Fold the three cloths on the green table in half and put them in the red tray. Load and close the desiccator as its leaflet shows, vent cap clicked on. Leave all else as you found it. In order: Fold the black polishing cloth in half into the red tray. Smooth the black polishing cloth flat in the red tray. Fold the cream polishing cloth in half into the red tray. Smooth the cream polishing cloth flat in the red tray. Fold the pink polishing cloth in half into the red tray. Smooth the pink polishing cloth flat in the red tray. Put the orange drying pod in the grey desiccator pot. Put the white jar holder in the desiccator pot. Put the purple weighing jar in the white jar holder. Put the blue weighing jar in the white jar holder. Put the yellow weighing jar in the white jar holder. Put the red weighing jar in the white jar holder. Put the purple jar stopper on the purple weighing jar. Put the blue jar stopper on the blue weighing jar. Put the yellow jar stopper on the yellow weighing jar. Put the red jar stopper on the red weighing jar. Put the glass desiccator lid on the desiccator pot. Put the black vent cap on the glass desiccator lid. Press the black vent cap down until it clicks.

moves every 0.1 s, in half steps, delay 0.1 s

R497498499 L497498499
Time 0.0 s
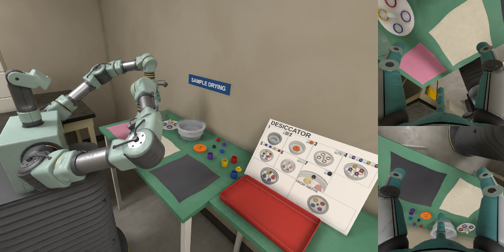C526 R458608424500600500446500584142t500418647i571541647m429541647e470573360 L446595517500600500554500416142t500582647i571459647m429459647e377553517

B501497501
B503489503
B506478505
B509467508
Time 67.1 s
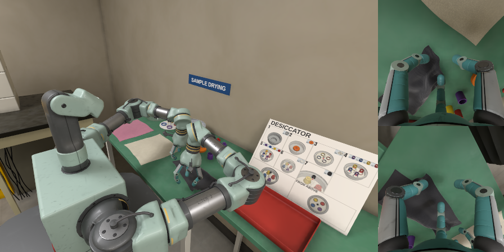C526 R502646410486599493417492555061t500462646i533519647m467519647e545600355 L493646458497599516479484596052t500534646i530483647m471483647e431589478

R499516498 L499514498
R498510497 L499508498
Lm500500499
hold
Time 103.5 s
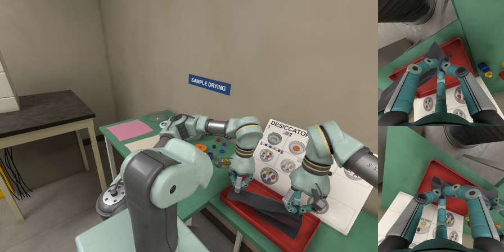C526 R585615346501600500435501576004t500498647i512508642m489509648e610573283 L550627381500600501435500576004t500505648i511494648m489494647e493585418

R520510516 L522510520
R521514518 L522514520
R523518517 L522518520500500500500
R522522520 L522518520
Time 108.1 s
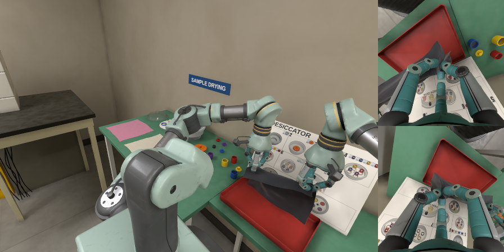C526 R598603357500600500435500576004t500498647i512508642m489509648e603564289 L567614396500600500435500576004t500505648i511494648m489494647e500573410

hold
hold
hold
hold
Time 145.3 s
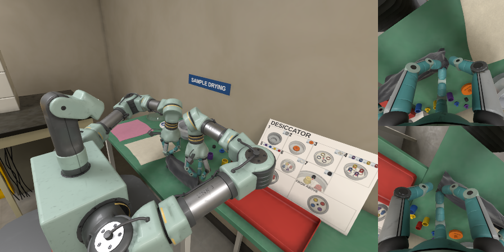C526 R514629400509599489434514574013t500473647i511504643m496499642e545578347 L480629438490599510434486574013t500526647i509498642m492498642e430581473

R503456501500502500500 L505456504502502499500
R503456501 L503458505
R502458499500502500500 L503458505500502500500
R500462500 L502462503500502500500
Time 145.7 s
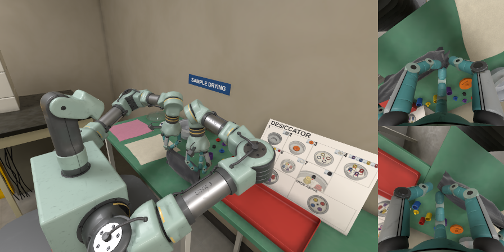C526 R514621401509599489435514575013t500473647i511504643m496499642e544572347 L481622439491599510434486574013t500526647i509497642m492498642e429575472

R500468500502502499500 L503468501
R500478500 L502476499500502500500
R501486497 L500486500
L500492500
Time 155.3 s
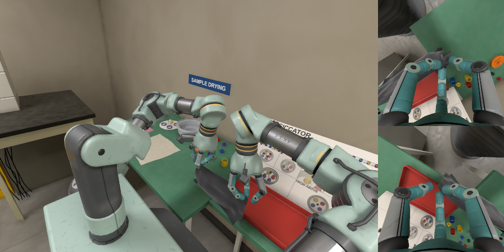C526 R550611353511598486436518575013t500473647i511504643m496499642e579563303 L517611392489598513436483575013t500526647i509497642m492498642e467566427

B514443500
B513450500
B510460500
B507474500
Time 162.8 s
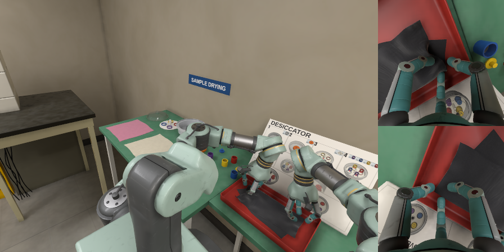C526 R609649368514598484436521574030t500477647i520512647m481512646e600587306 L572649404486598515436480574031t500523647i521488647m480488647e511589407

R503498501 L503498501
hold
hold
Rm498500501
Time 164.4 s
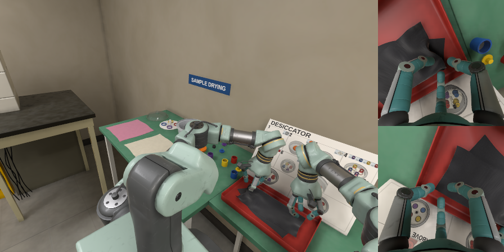C526 R609644368511599488436516575031t500477647i520512647m480512647e602585304 L573644404490599513436484575031t500523647i520488647m480488647e509586408

R478464480501500502500 L480464481
R477466479 L478468480
R476468477 L476468477
R476468477 L476468477
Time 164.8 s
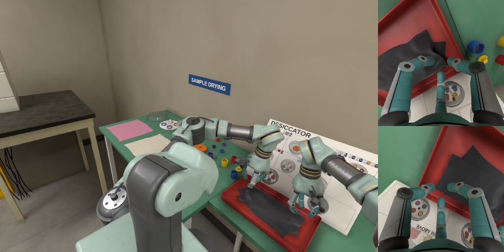C526 R606638365509599489436514575030t500477647i520512647m480511646e603581301 L570638402491599511436485575031t500523647i520488647m480488647e506583409

R476468477 L476468477
R476468477 L477470479
R479474479 L478472480
R483478482 L482476485
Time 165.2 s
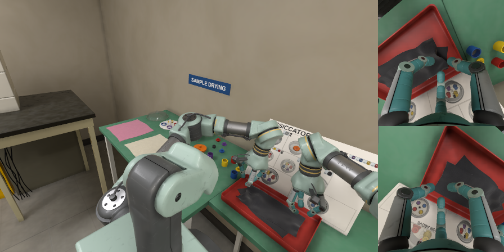C526 R602633362509599489436514575030t500477647i520512647m480511646e604577298 L565633398491599511436485575031t500523647i520488647m480488647e503579409

R487484489 L487484489
R491488491 L492488493
hold
hold
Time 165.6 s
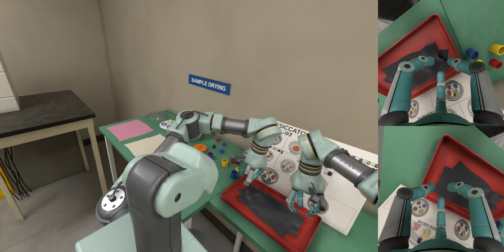C526 R599630360509599489436514575030t500477647i520512647m480511646e604575296 L563630396491599511436485575031t500523647i520488647m480488647e501577410

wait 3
L500498496499500498500t500508500i507496500m493496500
Lt500517500i514492500m486492500
L503500496496500497500t500524500i521488500m479488500
L503500496495500496500t500526500i524486500m476486500
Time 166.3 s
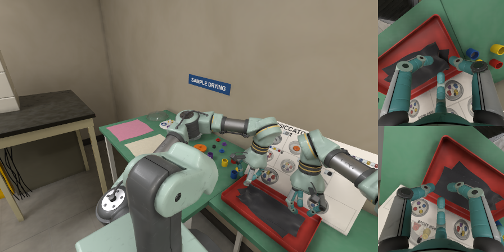C526 R599630360509599489436514575030t500477647i520512647m480511646e604575296 L563630396491599511436486575043t500530647i526485647m475485647e501577410

L504502495494500494500t500527500i525486500m475486500
L506502494493500492500t500522499i520488499m480488499
L506502494491500491500t500513499
L506502494491500491500
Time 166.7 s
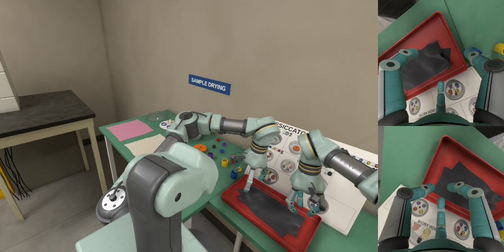C526 R599630360509599489436514575030t500477647i520512647m480511646e604575296 L564630396494600507436490576107t500562647i553470647m447469647e500579411

L506502494491500491500i502499500
L508504493491500491500
L508504493491500491500
L508502493492500493500
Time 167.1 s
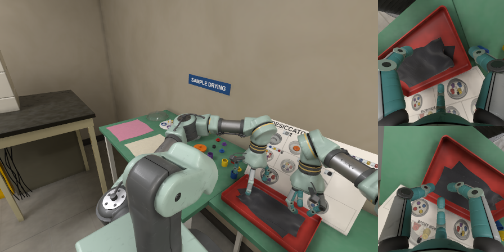C526 R599630360509599489436514575030t500477647i520512647m480511646e604575296 L566631395499600501435498576119t500567646i559466646m442466646e499583412

L508502493492500493500
L509502495491500491500
L507502496491500491500
L507502496491500491500
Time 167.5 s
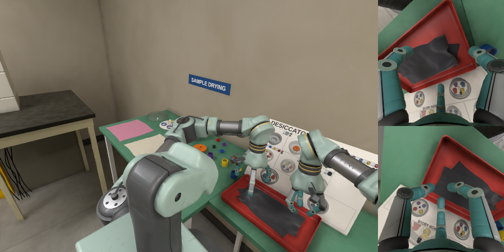C526 R599630360509599489436514575030t500477647i520512647m480511646e604575296 L567632394504600496435506576119t500568646i559466647m442466646e498586413

L506504494491500491500
L507504492491500491500
L507504492491500491500
L508502493492500493500
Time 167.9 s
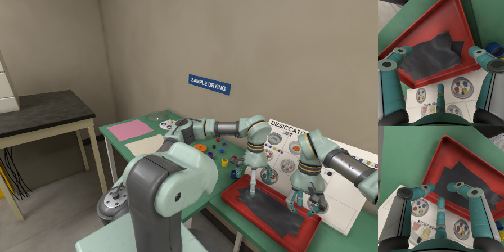C526 R599630360509599489436514575030t500477647i520512647m480511646e604575296 L569633393509599490436514576119t500568646i559466647m442466646e497589415

L509502495492500493500
L509504495491500491500
L508504493491500491500
L506502494492498491500
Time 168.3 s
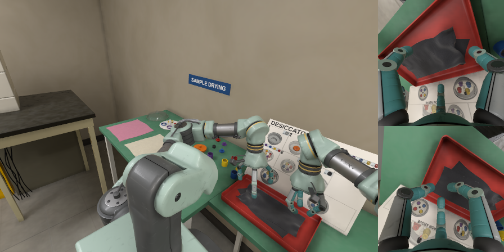C526 R599630360509599489436514575030t500477647i520512647m480511646e604575296 L571634392513598484437521575119t500568646i559466647m442466646e496593416

L505502493491498491500
L506504494491500491500
L506510494
L504516495495500496500
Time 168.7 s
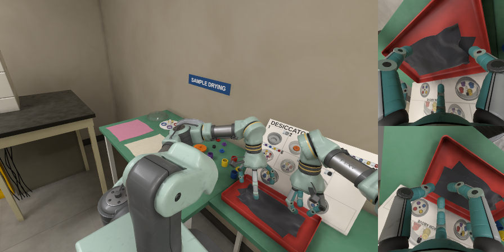C526 R599630360509599489436514575030t500477647i520512647m480511646e604575296 L572635391518596479437528573119t500568646i559466647m442466646e495596417

L503522496
L501528497
L499528498
L499528498
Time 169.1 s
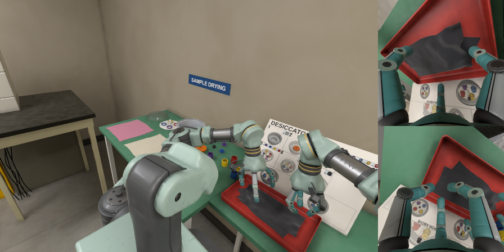C526 R599630360509599489436514575030t500477647i520512647m480511646e604575296 L573639391520595476438531572119t500568646i559466647m442466646e494600417

L498524497
L498520497
L499512498
L499508498
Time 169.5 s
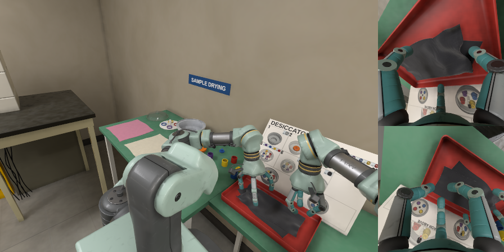C526 R599630360509599489436514575030t500477647i520512647m480511646e604575296 L573644391520595476438531572119t500568646i559466647m442466646e494603417

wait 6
L499498498
hold
L501500497
hold
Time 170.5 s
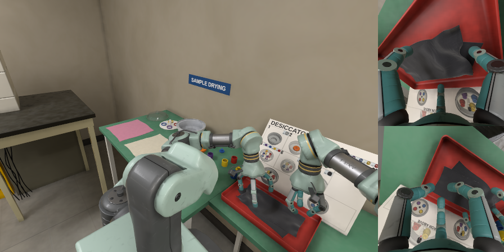C526 R599630360509599489436514575030t500477647i520512647m480511646e604575296 L573645391520595476438531572119t500568646i559466647m442466646e493604417

L500498496
hold
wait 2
L499500498
hold
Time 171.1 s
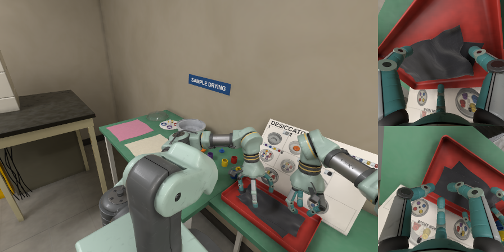C526 R599630360509599489436514575030t500477647i520512647m480511646e604575296 L573646391520595476438531572119t500568646i559466647m442466646e494604417

hold
hold
L498500497
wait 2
L501500497
hold
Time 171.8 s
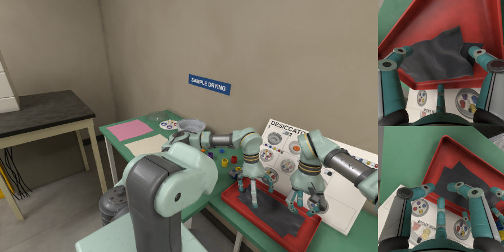C526 R599629360509599489436514575030t500477647i520512647m480511646e604575296 L573646391520595477438531572119t500567646i559466647m442466646e494604417

Lt500501501
hold
hold
Lt500501500
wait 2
L497500495
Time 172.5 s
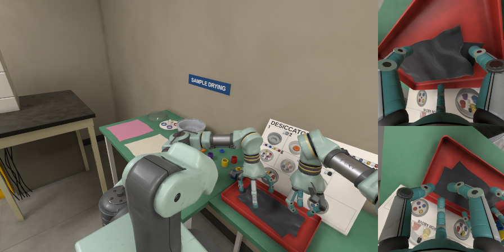C526 R599630360509599489436514575030t500477647i520512647m480511646e604575296 L573646391520595477438530572120t500568647i559466647m442466646e494604417

L493500492
L491500491
L490500490
L489500488
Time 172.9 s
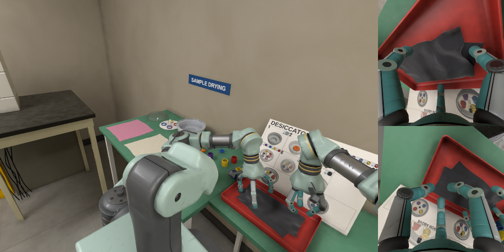C526 R599630360509599489436514575030t500477647i520512647m480511646e604575296 L572646390520595477438530572120t500568647i559466647m442466646e493604417

L489500488
L489500488
L489500488
L489500488
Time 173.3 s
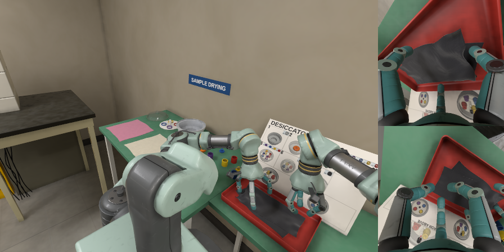C526 R599630360509599489436514575030t500477647i520512647m480511646e604575296 L571646389520595477438530572120t500568647i559466647m442466646e492605418

L489500488
L489500488t500500499
L489500488
L490500490
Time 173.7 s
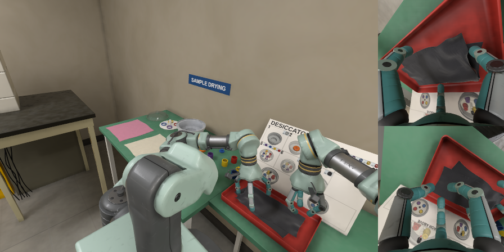C526 R599630360509599489436514575030t500477647i520512647m480511646e604575296 L569646387520595477438530572120t500568646i559466647m442466646e491605418

L491498489
L490498487
L490500487t500500501
L489500488
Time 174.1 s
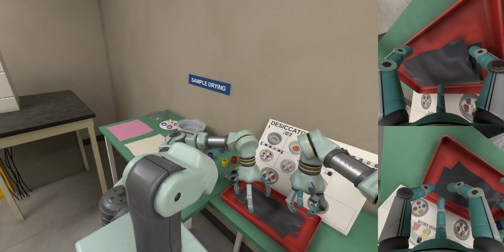C526 R599630360509599489436514575030t500477647i520512647m480511646e604575296 L567646385520595477438531572120t500568646i559466647m442466646e490606419

L490500490
L490500490
L490500490
L489500488
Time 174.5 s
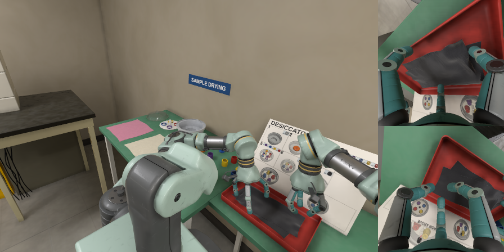C526 R599629360509599489436514575030t500477647i520512647m480511646e604575296 L566646384520595477438530572119t500568647i559466647m442466646e489606419

L490500490
L491500491
L494500494t500501500
hold
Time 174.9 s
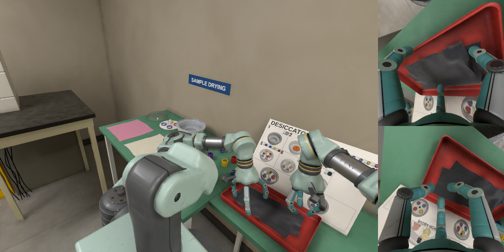C526 R599630360509599489436514575030t500477647i520512647m480511646e604575296 L564646383520595477438530572119t500567647i559466647m442466646e488606419

hold
Rt500496500i503502500m496502500
R497498499503500501500t500487500i510506500m489506500
R495500498505500504500t500480500i517510500m482510500
R495504498508500507500t500475500i522513500m477513500
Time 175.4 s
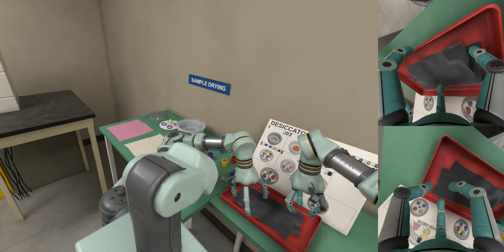C526 R599630360509599490436513575044t500469647i525515647m475515647e604575296 L564646383520595477438530572119t500568647i559466647m442466646e488606419

R493506499509500509500t500481500i518510500
R491506500512500509500
R489508501513500511500 Lt500502500
R489508501514500513500
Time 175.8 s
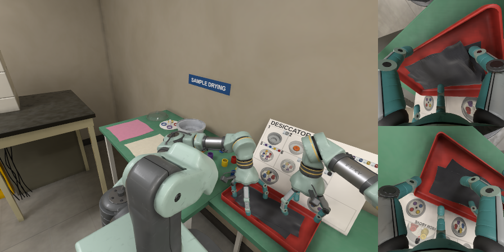C526 R597631360504600496435505576088t500447647i545526647m455526647e606578294 L564646383520595477438530572119t500568647i559466647m442466646e488606419

R489508501514500513500
R489508501514500513500
R489508501513500511500
R488508502513500511500
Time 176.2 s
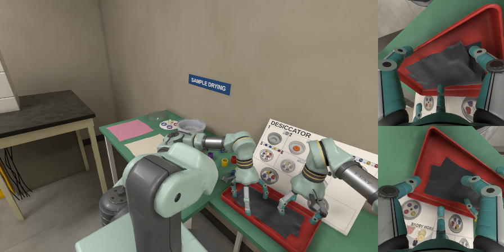C526 R596633361496600505435494576090t500447647i546526647m455526647e610583290 L564646382520595477438530572120t500568647i559466647m442466646e488606419

R488508502513500511500
R489508501514500513500 Lt500501499
R489508501514500513500
R489508501514500513500
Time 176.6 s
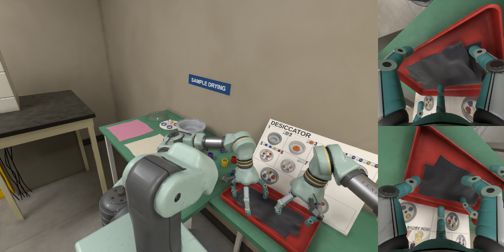C526 R594635362489599513436483575090t500447647i546526647m455526647e612589287 L564646382520595477438530572120t500568646i559466647m442466646e488606419

R487508501513500511500e511544487 L499500498499500498500t500501500
R488510500513500511500
R489510501513500511500
R492514502512500509500
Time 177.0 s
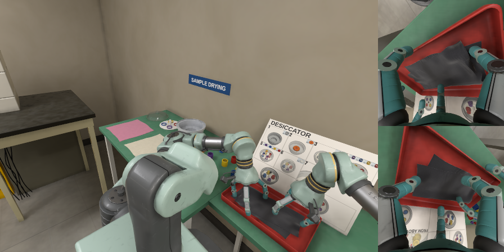C526 R591636363482596521438473573090t500447647i546526647m455526647e615596284 L564646382520595477438531572120t500568646i559466647m442466646e488606419

R494520501
R497526499
R499528498
R499530498 Lt500500501
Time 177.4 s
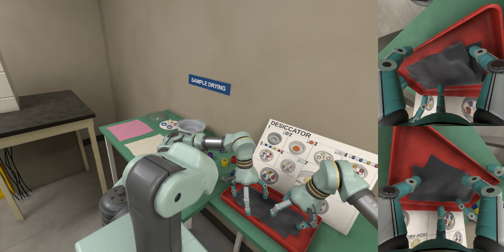C526 R591640364479595525438467572090t500447647i546526647m455526647e616601282 L564646382520595477438531572120t500568646i559466647m442466646e488606419

R499526498
R497520499
R499514498
R499508498
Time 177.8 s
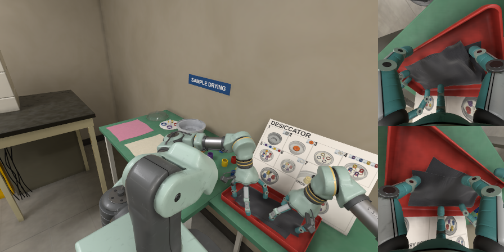C526 R591645364479595525438467572090t500447647i546526647m455526647e616605282 L564646382520595477438531572120t500568647i559466647m442466646e488606419

hold
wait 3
R497498499
R497500499
hold
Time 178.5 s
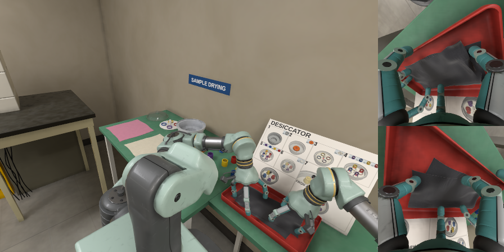C526 R591646364479595525438467572090t500447647i546526647m455526647e616605281 L564646382520595477438530572120t500568647i559466647m442466646e488606419

Lt500501499
R497500499
R497502499
hold
R499502498
hold
Lt500500501
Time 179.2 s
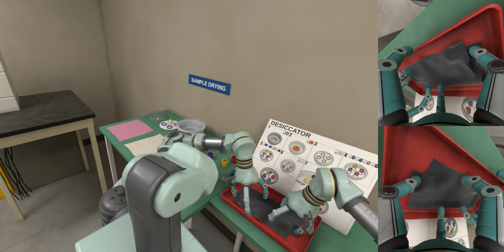C526 R590647364479595525438468572090t500447647i546526647m455526647e616606282 L564646382520595477438531572120t500568646i559466647m442466646e488606419

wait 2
R497502499
R495500498
R489500497
R486500496
R485498494
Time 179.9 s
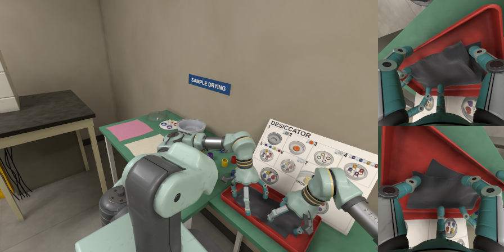C526 R590647364480595525438468572090t500447647i546526647m455526647e616606282 L564646382520595477438530572120t500568647i559466647m442466646e488606419

R485498494
R485498494
R486498496
R485498497
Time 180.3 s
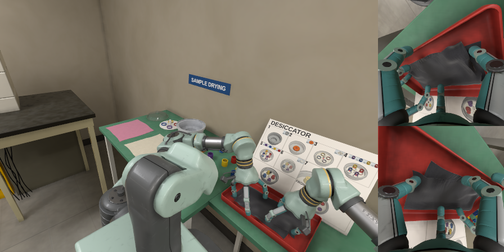C526 R587647363479595525438468572090t500447647i546526647m455526647e616606282 L564646382520595477438530572120t500568647i559466647m442466646e488606419

R485498497
R485498497
R486498496
R485498494 Lt500500499
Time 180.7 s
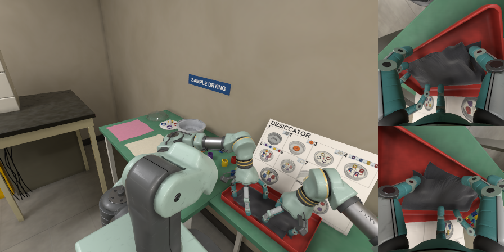C526 R585647363479595525438468572090t500447647i546526647m455526647e616606282 L564646382520595477438530572120t500568647i559466647m442466646e488606419

R485498494t500500499
R486498496
R486500496
R485500497
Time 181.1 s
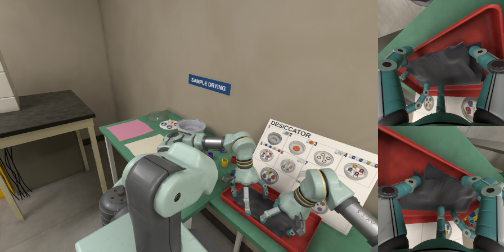C526 R583647362479595525438468572090t500447646i546526647m455526647e616607282 L564646382520595477438531572120t500568646i559466647m442466646e488606419

R484500495t500500501 Lt500500501
R486500496
R489500497
Ri503501500
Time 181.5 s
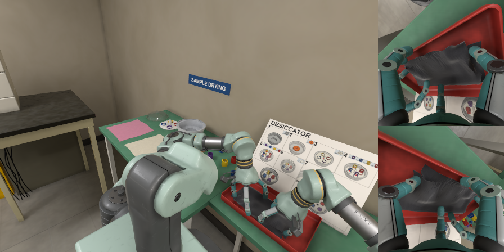C526 R580647362479595525438468572088t500447647i543525647m455526647e615607283 L564646382520595477438531572120t500568646i559466647m442466646e488606419

Ri504502500
Ri505502500
Ri506502500
Rt500504500i498498500m504498500 Lt500496500i496502500m504503500
R496498497t500512500i491494500m511494500 L499496498t500488500i490506500m511507500
R499492498t500512500 L499492498i490506500
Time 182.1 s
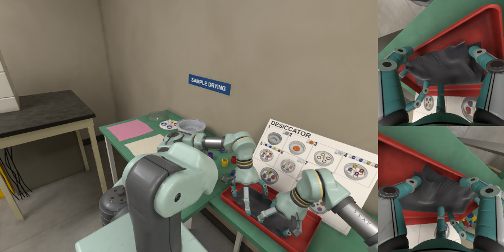C526 R580647362479595525438468572084t500449647i542525646m456525647e615607283 L564646382520595477438530572116t500566647i557467647m443467646e488606419

R500482500t500511500i496497500m509495500 L499482498t500491500i490506500m511506500
R502470499t500505500i496497500 L499470498t500495500i490506500m511506500
R503462496i496498499m503498499 L496460497t500496500i490506500m511506500
R505456493t500506498i490494498m508495498 L495454496t500495500i490506500m511506500
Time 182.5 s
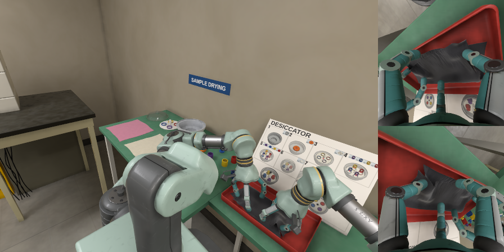C526 R580644362479595525438467572063t500461647i534520647m466520647e615606283 L564643383520595476438531572088t500555647i545474647m457475646e488605419

R509458483494500494500t500501500i499499500m501499500 L493458495506500506500t500493500i490506500m505503500
R514464472488500491500 L491464496510500510500t500492500i496502500m504503500
R516472463483500486500i504502501m497502501 L488474495515500515500t500488500i496502500m503502500
R519476457483500486500 L486478496517500514500t500499500i497501500
